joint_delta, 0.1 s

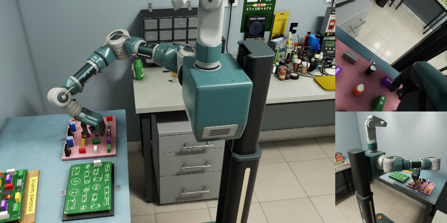R joints 87 48 -108 89 -68 98 40, 436 -237 49, 0 0 -100, -100 1 0, 23, tips 15 20 125, 15 74 126, 7 44 74, -10 41 66, -21 39 60. Torso joints 668. Base. Camera 295 856 885, -12 -82 -56, -99 14 0

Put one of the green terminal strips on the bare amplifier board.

R495497499496497496499501t500500500i500499500m500500500r500500499l499500499 B500500500
